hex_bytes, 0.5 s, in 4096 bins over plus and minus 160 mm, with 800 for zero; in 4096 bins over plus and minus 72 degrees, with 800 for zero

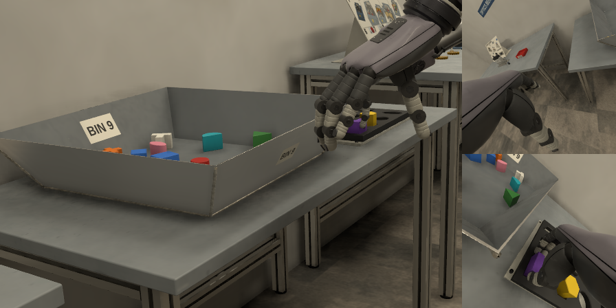R 280 379 1649, 0 100 -1, -82 1 57, 39, tips 15 19 124, 23 73 125, 5 73 125, -12 43 56, -28 40 51. L 158 193 777, 0 100 0, 100 0 9, 96, tips 15 12 123, 26 -105 124, 5 -106 125, -16 -106 122, -40 -102 103. Base. Camera 1149, -1 26 97, 100 6 0

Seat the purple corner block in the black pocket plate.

7FF7FE840800800800BF27F17D180380C81F80380081480D800800800800800800800800800800800800000800800800800800800800800800800800800800800800800800800
